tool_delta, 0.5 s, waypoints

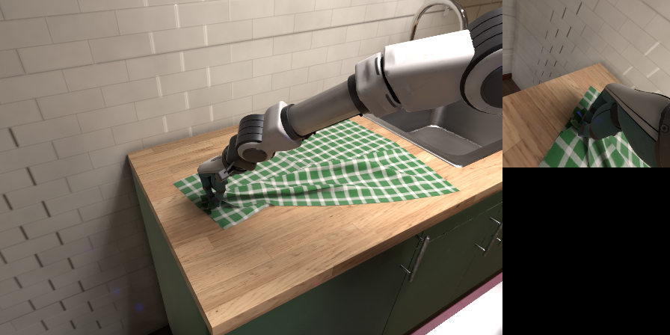R -85 529 623, -1 100 1, -73 -1 68, 0, tips 16 39 126, 18 52 126, 6 44 69, -10 40 61. Camera 555, 0 57 82, 100 0 0

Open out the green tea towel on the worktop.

R514483464t501522492i502482492m500500495r500501496
